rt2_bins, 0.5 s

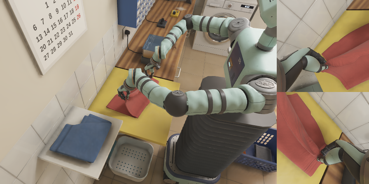R 459 -157 950, -33 6 -94, 92 -19 -33, 1, tips 15 36 104, 18 50 105, 7 49 105. L 565 99 1005, -24 5 -97, -95 18 24, 0, tips 13 -37 104, 17 -49 105, 4 -48 105. Base. Camera 410 744 1810, 9 -65 -75, -98 -19 4

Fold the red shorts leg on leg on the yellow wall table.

0 142 125 117 129 133 127 255 128 128 128 128 128 128 128 128 128 156 122 101 127 126 127 255 128 128 128 128 128 128 128 128 128 128 128 128
